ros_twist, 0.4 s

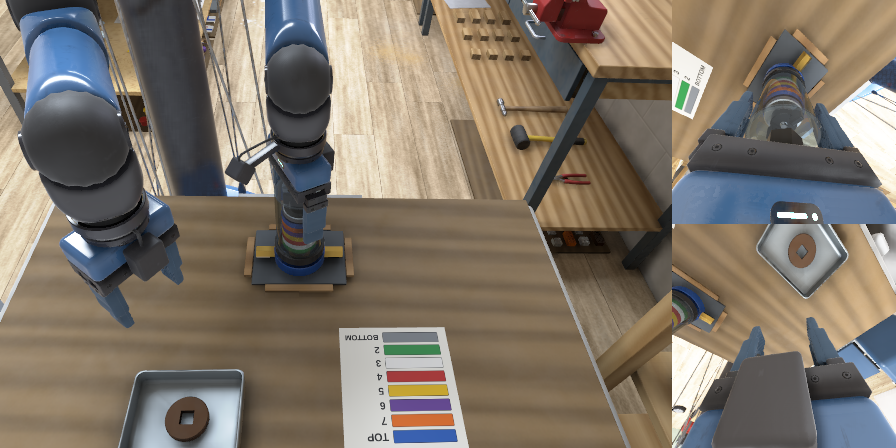R 598 -325 174, 0 0 -100, 29 -96 0, 62. L 561 -87 126, 0 0 -100, -99 15 0, 82. Base. Camera 950 -356 653, -49 43 -76, 61 79 6

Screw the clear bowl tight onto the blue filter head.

right_twist: {linear: {x: 0.000, y: 0.000, z: 0.000}, angular: {x: 0.00, y: 0.00, z: 0.00}}
right_gripper: {position: 0.062}
left_twist: {linear: {x: 0.001, y: 0.000, z: 0.000}, angular: {x: 0.00, y: 0.00, z: 2.02}}
left_gripper: {position: 0.062}
cmd_vel: {linear: {x: 0.000, y: 0.000}, angular: {z: 0.000}}
